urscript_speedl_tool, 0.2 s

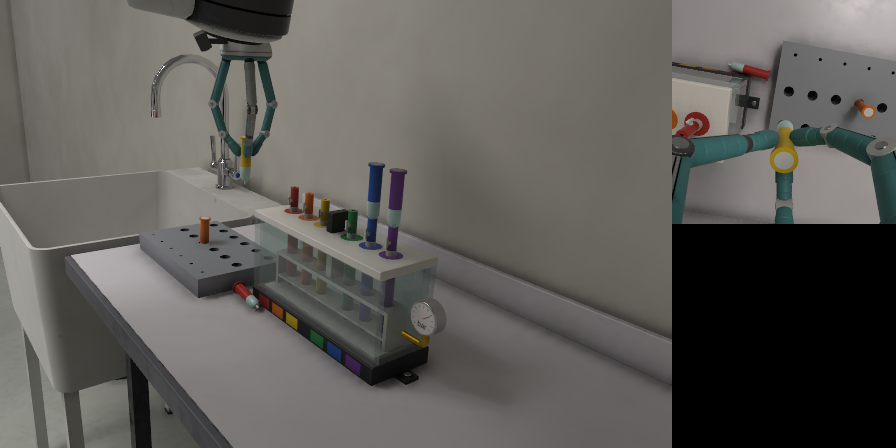R -140 173 925, 1 100 0, -31 0 95, 11, tips 0 -11 198, 11 6 199, -11 6 199. Base. Camera 411, 2 30 95, 100 -5 0

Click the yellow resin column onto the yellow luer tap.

speedl(in_tool([-0.101, -0.193, -0.105, 0.01, -0.04, 0.00]), a=5)
rq_move(255)
set_thumb([0.000, 0.000, 0.000])
set_index([-0.005, 0.000, -0.005])
set_middle([0.006, -0.004, -0.005])
set_base([0.000, 0.000, 0.00])
